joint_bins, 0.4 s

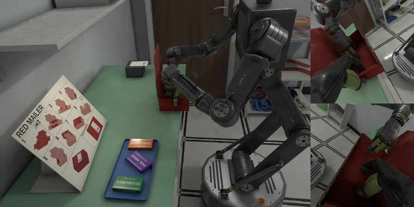R joints 33 27 -47 99 66 -73 -41, 414 -46 838, 1 0 -100, 6 100 0, 49, tips 15 15 125, 24 79 126, 6 80 125, -10 40 66, -21 39 60. L joints 33 35 -43 107 69 -80 -38, 399 100 868, -1 7 -100, -8 99 7, 16, tips 15 -33 124, 23 -63 125, 6 -64 125, -10 -43 57, -22 -42 52. Torso joints 463. Base. Camera 308 1133 1517, 16 -83 -53, -99 -13 -8

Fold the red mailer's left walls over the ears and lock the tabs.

128 128 128 128 128 128 128 132 128 128 128 128 128 128 129 127 128 128 128 128 128 128 128 119 134 139 128 143 140 115 1 128 128 128 128 128 128 128 128 128 128 128 128 128 128 128 128 128 128 128
